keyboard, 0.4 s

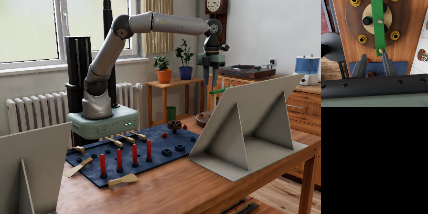R 209 239 1252, -1 100 0, 68 0 -73, 32. Base. Camera 431, 0 26 96, 100 1 0

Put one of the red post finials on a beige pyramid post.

> a75 f61 s29 e2
